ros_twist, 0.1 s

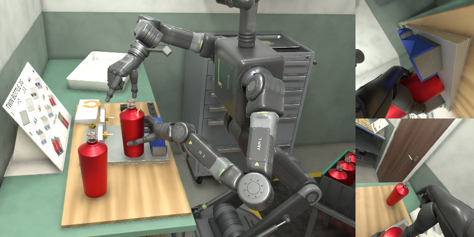R 486 132 284, 16 12 -98, 76 61 21, 72, tips 15 -12 123, 15 106 124, 6 44 74, -10 40 66, -22 39 59. L 451 75 97, 95 -13 -30, 14 99 3, 69, tips 16 -4 125, 21 -90 128, 4 -86 126, -13 -89 121, -27 -102 103. Base. Camera 554 1194 762, -21 -86 -46, -98 21 5

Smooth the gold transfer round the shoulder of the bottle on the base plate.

right_twist: {linear: {x: -0.049, y: 0.068, z: -0.028}, angular: {x: 0.03, y: 0.01, z: 0.24}}
right_gripper: {position: 0.072}
right_thumb: {thumb_x: 0.000, thumb_y: 0.000, thumb_z: 0.000}
right_index: {index_x: 0.000, index_y: 0.000, index_z: 0.000}
right_middle: {middle_x: 0.000, middle_y: 0.000, middle_z: 0.000}
right_ring: {ring_x: 0.000, ring_y: 0.000, ring_z: 0.000}
right_little: {little_x: 0.000, little_y: 0.000, little_z: 0.000}
left_twist: {linear: {x: 0.000, y: 0.000, z: 0.000}, angular: {x: 0.00, y: 0.00, z: 0.00}}
left_gripper: {position: 0.055}
left_thumb: {thumb_x: 0.000, thumb_y: 0.000, thumb_z: 0.000}
left_index: {index_x: 0.000, index_y: 0.000, index_z: 0.000}
left_middle: {middle_x: 0.000, middle_y: 0.000, middle_z: 0.000}
left_ring: {ring_x: 0.000, ring_y: 0.033, ring_z: 0.000}
left_little: {little_x: 0.000, little_y: 0.000, little_z: 0.000}
cmd_vel: {linear: {x: 0.000, y: 0.000}, angular: {z: 0.00}}
